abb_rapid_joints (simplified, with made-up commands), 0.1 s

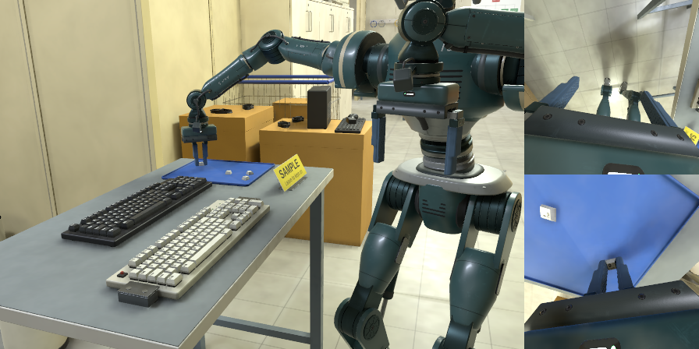R joints 19 103 -64 68 -57 56 -103, 221 -719 29, 0 0 -100, 88 -48 0, 17. L joints 101 38 -88 92 -81 98 -125, 489 170 228, 0 0 -100, 0 -100 0, 110. Torso joints 388. Base. Camera 1171 509 419, -68 -68 -28, -70 72 -3
T_ROB_R: MoveAbsJ [18.9,102.9,-63.9,67.7,-56.8,56.4,-103.5], v10, fine, tool0;
T_ROB_R: g_MoveTo 17.4;
T_ROB_L: MoveAbsJ [100.9,37.6,-88.5,91.9,-81.1,97.8,-124.8], v10, fine, tool0;
T_ROB_L: g_MoveTo 110.0;
Set_torso [387.8];
Set_base [0.0,0.0,0.0];

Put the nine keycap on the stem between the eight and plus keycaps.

T_ROB_R: MoveAbsJ [17.5,106.3,-60.6,74.3,-58.6,56.4,-90.0], v300, fine, tool0;
T_ROB_R: g_MoveTo 14.0;
T_ROB_L: MoveAbsJ [100.8,37.6,-88.5,91.9,-81.1,97.8,-124.9], v10, fine, tool0;
Set_base [0.1,0.0,0.0];
